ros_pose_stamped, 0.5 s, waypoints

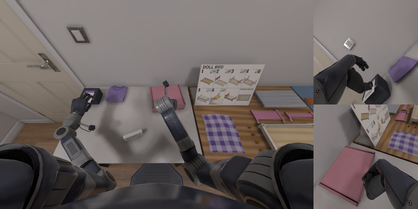R 511 -57 903, 52 38 -76, 19 -93 -33, 0, tips 21 44 80, 17 49 125, 6 44 74, -10 40 66, -22 39 60. L 508 429 923, 78 12 -62, -63 21 -75, 43, tips 15 -18 125, 24 -75 126, 6 -76 126, -10 -40 66, -22 -39 59. Base. Head 0 56. Camera 104 1 1488, 56 0 -83, 0 -100 0
right_pose: {position: {x: 0.5113, y: -0.0567, z: 0.9034}, orientation: {x: -0.938, y: -0.044, z: -0.287, w: 0.188}}
right_gripper: {position: 0.0000}
right_thumb: {thumb_x: 0.0210, thumb_y: 0.0444, thumb_z: 0.0803}
right_index: {index_x: 0.0173, index_y: 0.0487, index_z: 0.1248}
right_middle: {middle_x: 0.0061, middle_y: 0.0439, middle_z: 0.0743}
right_ring: {ring_x: -0.0098, ring_y: 0.0399, ring_z: 0.0661}
right_little: {little_x: -0.0220, little_y: 0.0391, little_z: 0.0595}
left_pose: {position: {x: 0.5082, y: 0.4286, z: 0.9225}, orientation: {x: -0.585, y: 0.684, z: -0.229, w: 0.371}}
left_gripper: {position: 0.0430}
left_thumb: {thumb_x: 0.0149, thumb_y: -0.0177, thumb_z: 0.1245}
left_index: {index_x: 0.0236, index_y: -0.0755, index_z: 0.1258}
left_middle: {middle_x: 0.0060, middle_y: -0.0759, middle_z: 0.1259}
left_ring: {ring_x: -0.0096, ring_y: -0.0405, ring_z: 0.0659}
left_little: {little_x: -0.0217, little_y: -0.0392, little_z: 0.0595}
base: {forward: 0.0000, left: 0.0000, turn_left: 0.000}
head: {pan: 0.000, tilt: 0.978}

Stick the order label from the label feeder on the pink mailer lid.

right_pose: {position: {x: 0.5214, y: -0.0950, z: 0.9340}, orientation: {x: -0.938, y: -0.044, z: -0.287, w: 0.189}}
right_thumb: {thumb_x: 0.0213, thumb_y: 0.0443, thumb_z: 0.0805}
right_index: {index_x: 0.0174, index_y: 0.0483, index_z: 0.1248}
right_middle: {middle_x: 0.0061, middle_y: 0.0432, middle_z: 0.0747}
right_ring: {ring_x: -0.0099, ring_y: 0.0405, ring_z: 0.0662}
right_little: {little_x: -0.0220, little_y: 0.0392, little_z: 0.0595}
left_pose: {position: {x: 0.4971, y: 0.4773, z: 0.8934}, orientation: {x: -0.652, y: 0.614, z: -0.204, w: 0.395}}
left_gripper: {position: 0.0434}
left_thumb: {thumb_x: 0.0150, thumb_y: -0.0174, thumb_z: 0.1245}
left_index: {index_x: 0.0236, index_y: -0.0751, index_z: 0.1258}
left_middle: {middle_x: 0.0059, middle_y: -0.0761, middle_z: 0.1259}
left_ring: {ring_x: -0.0096, ring_y: -0.0405, ring_z: 0.0657}
left_little: {little_x: -0.0214, little_y: -0.0396, little_z: 0.0591}
